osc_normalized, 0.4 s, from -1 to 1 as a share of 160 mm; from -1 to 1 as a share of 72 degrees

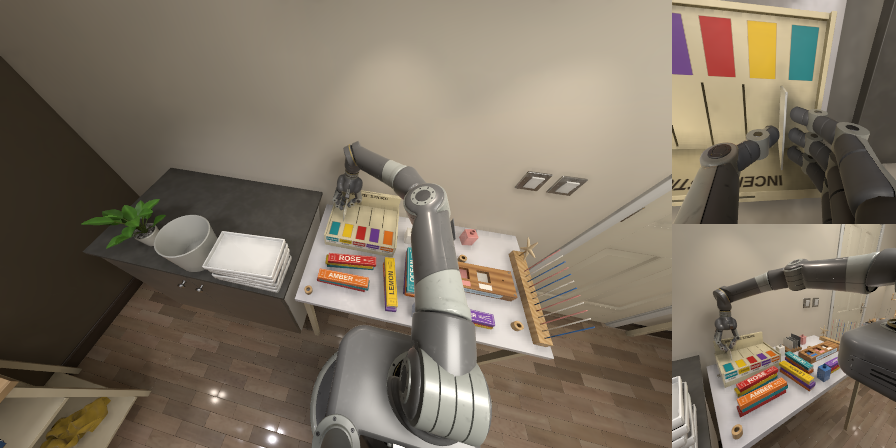R 747 292 147, -1 9 -100, 0 100 9, 11, tips 0 -18 176, 30 16 178, 0 16 178, -30 16 178. Base. Camera 13 174 950, 59 14 -79, 22 -97 0

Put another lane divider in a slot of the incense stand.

[0.000, -0.148, 0.154, 0.000, 0.000, 0.000, 0.85, 0.000, 0.000, 0.000, 0.000, 0.000, 0.000, 0.000, 0.000, 0.000, 0.000, 0.000, 0.000, 0.000, 0.000, 0.000]
